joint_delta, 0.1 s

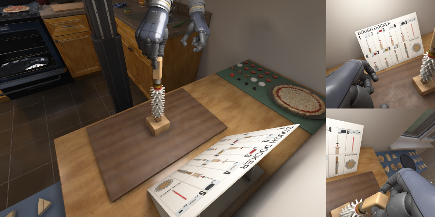R joints -1 96 -98 74 69 -106 126, 521 -10 354, 0 1 -100, 59 -80 0, 11, tips 16 29 124, 16 64 125, 7 45 63, -10 43 56, -22 42 51. L joints 79 80 -100 120 63 -45 56, 440 193 316, 0 -41 -91, -100 0 0, 30, tips 16 -16 107, 16 -78 108, 6 -44 74, -10 -40 66, -22 -39 59. Torso joints 743. Base. Camera 878 -225 584, -57 39 -72, 55 84 2

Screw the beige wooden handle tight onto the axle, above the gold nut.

R420539401356664468649489t503516495i502484495m500500500r500500500l500500500 L499500501500500499501500t500500500i500500500m500500499r500500499l500500500 T499
